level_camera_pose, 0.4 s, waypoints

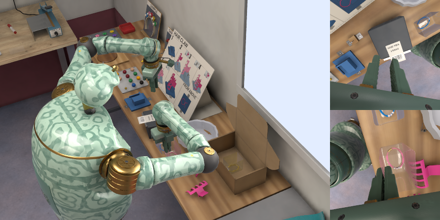R -95 1374 1394, 0 100 0, 91 0 42, 2. L -142 1248 1659, 0 100 0, -36 0 -93, 20. Base. Camera 1479, -5 64 77, 100 8 0
R476844599500600500591500542002 L464812665500600500464500407020 B500500500

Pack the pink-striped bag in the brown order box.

R485828600500600500598500522004
